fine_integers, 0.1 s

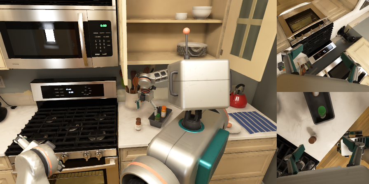R 487 -317 193, 1 -13 -99, -100 -7 0, 144. L 441 426 384, 79 -28 -55, 61 39 69, 144. Camera -154 586 875, 56 -71 -43, -78 -63 1
48735,-31698,19322,22270,-20758,1462,14390,44070,42592,38449,13171,17256,3641,14400

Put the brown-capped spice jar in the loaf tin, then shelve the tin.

48946,-31915,17505,23183,-19762,1626,14400,44460,42689,37921,13596,16091,3897,14400
